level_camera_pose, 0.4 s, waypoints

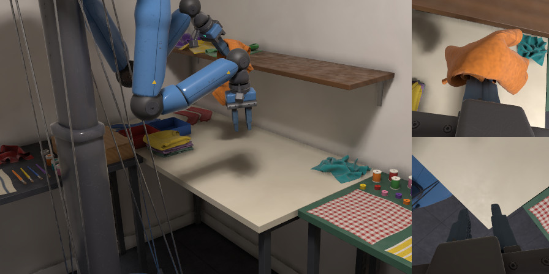R 96 510 1481, 5 100 7, 99 -5 10, 32. L 56 307 1758, 52 77 37, 59 -1 -81, 4. Base. Camera 766, -2 34 94, 100 5 0
R524627620505600507599495510032 L514577689552577537559499419004 B500500500

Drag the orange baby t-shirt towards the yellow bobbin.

R526628620505600507599494514042 L512577691552577537565492425000
